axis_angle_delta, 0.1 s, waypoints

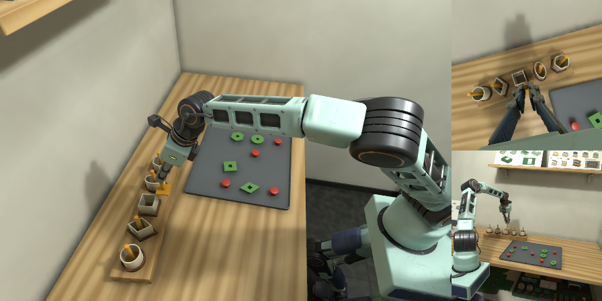R 724 12 1004, 44 0 -90, 1 -100 0, 11. Base. Camera 454 461 1606, 13 -69 -71, -98 -20 1

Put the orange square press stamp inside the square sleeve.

position: 0.4 2.5 -0.4; rotation: 0.61 -0.18 0.78 0.8; gripper: 0.0
base: 0.0 0.1 0.0
